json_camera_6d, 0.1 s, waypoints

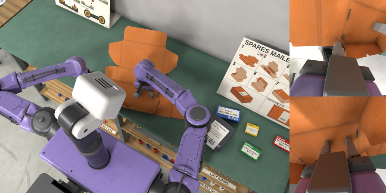R 6 -13 1291, 3 49 87, 97 20 -15, 50. L -215 -18 1259, 40 54 74, 88 0 -47, 0. Base. Camera 1131, -3 -49 -87
{"right": {"position": [0.006, -0.013, 1.291], "rotation": [0.251, -0.848, 0.467, 0.967, 0.205, -0.149], "gripper": 0.050}, "left": {"position": [-0.215, -0.018, 1.259], "rotation": [0.256, -0.843, 0.473, 0.881, 0.001, -0.474], "gripper": 0.000}, "base": [0.000, 0.000, 0.000]}

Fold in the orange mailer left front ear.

{"right": {"position": [0.006, -0.008, 1.299], "rotation": [0.251, -0.846, 0.470, 0.968, 0.206, -0.147], "gripper": 0.050}, "left": {"position": [-0.189, -0.021, 1.256], "rotation": [0.254, -0.847, 0.466, 0.933, 0.089, -0.348], "gripper": 0.000}, "base": [0.000, 0.000, 0.000]}
